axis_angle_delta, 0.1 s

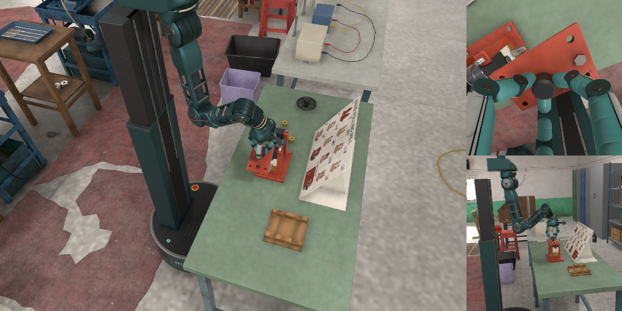R 398 -75 232, -2 0 -100, -83 -55 1, 23, tips 0 -21 152, 17 10 152, -16 9 152. Base. Camera 607 -955 1233, -23 62 -75, 95 32 -2

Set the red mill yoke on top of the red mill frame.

position: 1.1 5.1 2.3; rotation: 0.23 -0.33 -0.92 1.6; gripper: 0.8; thumb: 0.0 2.7 -1.5; index: -3.4 -1.8 -2.4; middle: 3.0 -1.7 -2.2
base: 0.0 0.0 0.0
